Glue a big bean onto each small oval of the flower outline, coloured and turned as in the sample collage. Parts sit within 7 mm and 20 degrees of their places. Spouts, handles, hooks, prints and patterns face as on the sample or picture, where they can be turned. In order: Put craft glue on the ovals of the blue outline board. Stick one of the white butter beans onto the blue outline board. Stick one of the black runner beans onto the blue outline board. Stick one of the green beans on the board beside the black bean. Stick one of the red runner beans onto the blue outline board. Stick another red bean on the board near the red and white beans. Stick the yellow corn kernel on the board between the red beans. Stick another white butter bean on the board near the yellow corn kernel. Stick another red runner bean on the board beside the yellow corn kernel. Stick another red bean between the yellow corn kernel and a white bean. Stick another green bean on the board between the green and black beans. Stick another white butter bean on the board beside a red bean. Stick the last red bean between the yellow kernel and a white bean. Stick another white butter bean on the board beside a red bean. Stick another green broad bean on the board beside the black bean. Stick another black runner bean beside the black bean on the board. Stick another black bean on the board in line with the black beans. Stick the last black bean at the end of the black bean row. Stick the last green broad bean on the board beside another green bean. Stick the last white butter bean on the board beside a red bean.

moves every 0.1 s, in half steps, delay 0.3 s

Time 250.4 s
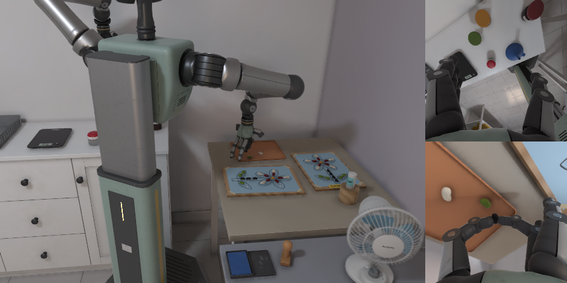C526 R539702628498600497437496422006t500486629i523585642m500511630r477583643e574602572 L369605676499600500591501458126t500576645i523426647m500426647r477426647e329519612

R492500471501534502500
R493500472501536502500
R494500471500536500500
R492500471498534501500
R493500472500534500500
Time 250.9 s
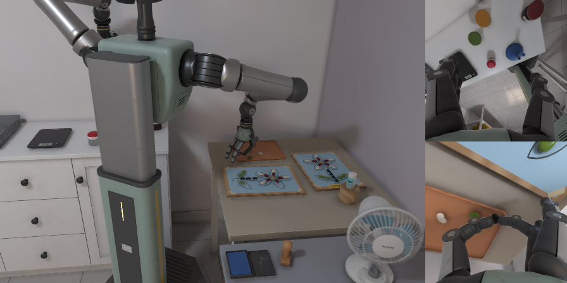C526 R537702621496600498415496448006t500486629i523582643m500511630r477583643e576603566 L369605676499600500591501458126t500576645i523426647m500426647r477426647e329519612

R493500472500536500500
R494500471501536502500
R494500471501534502500
R493502469500534500500
R492502471500536500500
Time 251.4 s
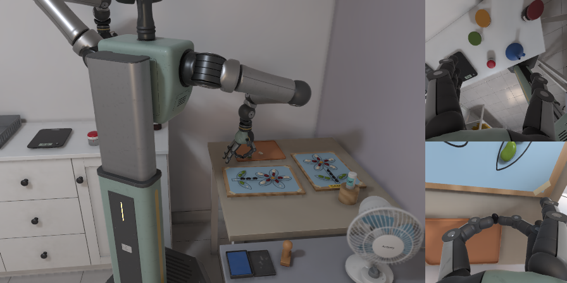C526 R535703613496600499402496480006t500486629i523582643m500511630r477583643e577604559 L369605676499600500591501458126t500576645i523426647m500426647r477426647e329519612

R493500472500536500500
R493500472501534502500e504494479
R493500472501534502500
R493500472500534500500
R493500472500536500500
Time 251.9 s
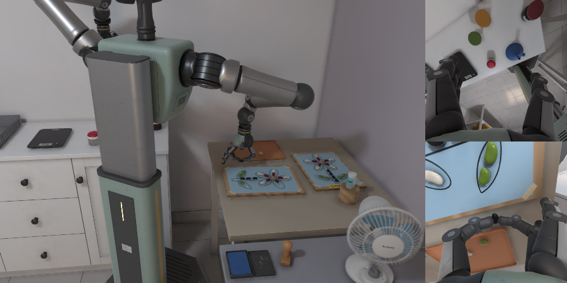C526 R533703606495600501401495513006t500486629i523582643m500511630r477583643e578604552 L369605676499600500591501458126t500576645i523426647m500426647r477426647e329519613

R494502471501536502500
R493502472501534502500
R493500469500534500500
R493500472500536500500
R493500472501536502500
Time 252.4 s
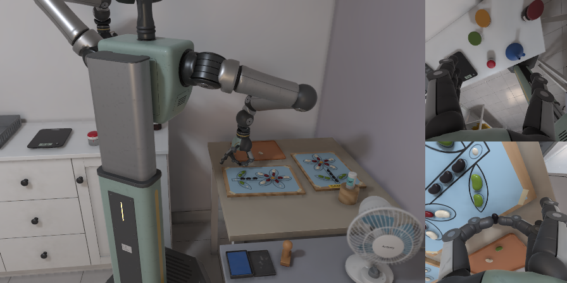C526 R531703599495600503411494546006t500486629i523582643m500511630r477583643e579604545 L369605676499600500591501458126t500576645i523426647m500426647r477426647e329519613

R492500471501536502500
R494500471500534500500
R494500471500534500500
R493500472500534500500
R492502471500536500500
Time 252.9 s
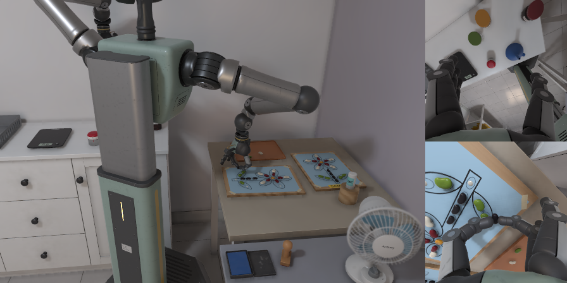C526 R529704591496600505432494573006t500486629i523582643m500511630r477583643e579603539 L369605676499600500591501458126t500576645i523426647m500426647r477426647e329519613

R493502472501536502500
R493500472501534502500
R494498471500534500500
R493500469500534500500
R493500475502530499500
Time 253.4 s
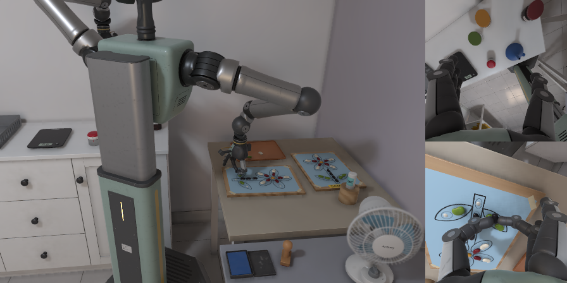C526 R527704584497600506460494592006t500486629i523582643m500511630r477583643e579602533 L369605676499600500591501458126t500576645i523426647m500426647r477426647e329519613

R495500481502524499500
R496500485500516500500
R498500491501510502500
R499498496
hold
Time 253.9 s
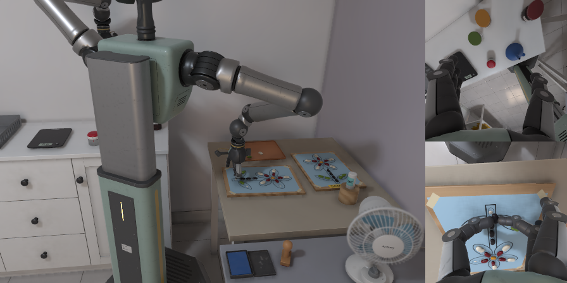C526 R525704578500600507487493599006t500486629i523582643m500511630r477583643e578602528 L369605676499600500591501458126t500576645i523426647m500426647r477426647e329519613

hold
hold
R499512496
R501522494e499504508
R499520496e499504508
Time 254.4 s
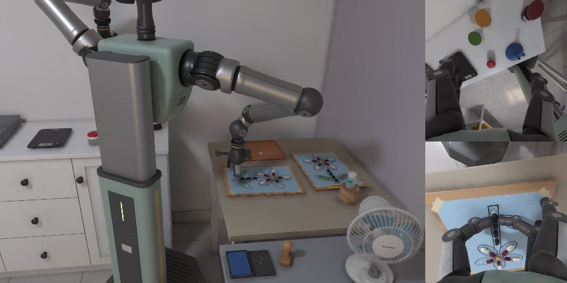C526 R525704576499600507493493599006t500486629i523582643m500511630r477583643e578601527 L369605676499600500591501458126t500576645i523426647m500426647r477426647e329519613

R499512498500500500500m500497499
Rt500501500m500499500
R500504497t500499500m500501500
hold
Rt500498500
